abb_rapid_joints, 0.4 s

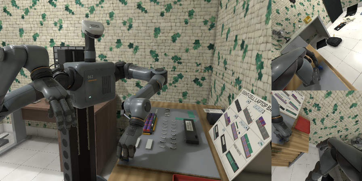R joints -13 67 50 119 -102 96 -172, 399 -404 237, 0 -1 -100, 100 -1 0, 96, tips 17 -13 122, 29 106 123, 6 107 125, -18 107 121. L joints 85 26 -88 96 76 -39 16, 496 -192 26, 0 0 -100, -23 97 0, 0, tips 17 -36 108, 25 -54 109, 6 -44 64, -13 -42 57. Torso joints 600. Base. Camera 931 -695 461, -60 77 -22, 79 62 2
T_ROB_R: MoveAbsJ [-12.8,66.5,50.4,119.2,-101.8,95.8,-172.2], vmax, fine, tool0;
T_ROB_R: g_MoveTo 96.0;
T_ROB_R: Set_thumb [16.9,-12.7,121.9];
T_ROB_R: Set_index [29.1,106.0,123.5];
T_ROB_R: Set_middle [5.6,107.0,124.6];
T_ROB_R: Set_ring [-18.0,106.8,121.1];
T_ROB_L: MoveAbsJ [84.9,26.0,-87.7,95.9,76.5,-38.8,15.7], vmax, fine, tool0;
T_ROB_L: g_MoveTo 0.0;
T_ROB_L: Set_thumb [16.8,-36.4,107.6];
T_ROB_L: Set_index [24.5,-53.6,109.1];
T_ROB_L: Set_middle [5.6,-44.5,64.4];
T_ROB_L: Set_ring [-13.5,-41.9,57.1];
Set_torso [599.8];
Set_base [0.0,0.0,0.0];

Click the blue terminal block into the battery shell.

T_ROB_R: MoveAbsJ [-12.8,66.6,50.4,119.2,-101.8,95.9,-172.1], vmax, fine, tool0;
T_ROB_R: Set_thumb [16.8,-12.7,121.9];
T_ROB_R: Set_index [29.1,105.9,123.5];
T_ROB_L: MoveAbsJ [86.4,30.3,-84.7,99.9,82.0,-40.5,11.1], vmax, fine, tool0;
T_ROB_L: Set_thumb [18.3,-47.0,101.8];
T_ROB_L: Set_index [23.6,-43.1,102.5];
T_ROB_L: Set_middle [5.6,-44.4,64.3];
T_ROB_L: Set_ring [-13.4,-42.2,56.1];
